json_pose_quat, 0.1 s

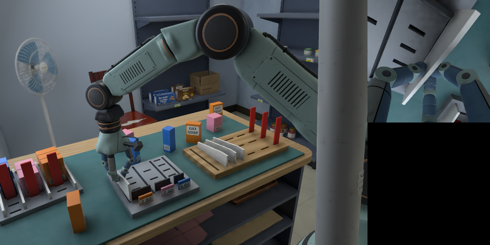R 463 326 925, -5 0 -100, 5 100 0, 1, tips 0 -11 145, 5 5 145, -5 5 145. Base. Camera -195 536 1378, 76 -52 -40, -57 -82 -3
{"arm": {"position": [0.463, 0.326, 0.925], "rotation": [0.025, -0.026, -0.999, -0.002], "gripper": 0.001, "thumb": [0.000, -0.011, 0.145], "index": [0.005, 0.005, 0.145], "middle": [-0.005, 0.005, 0.145]}, "base": [0.000, 0.000, 0.000]}

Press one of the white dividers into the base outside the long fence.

{"arm": {"position": [0.465, 0.326, 0.923], "gripper": 0.031, "thumb": [0.000, 0.015, 0.128], "index": [-0.024, -0.013, 0.117], "middle": [0.023, -0.014, 0.117]}}
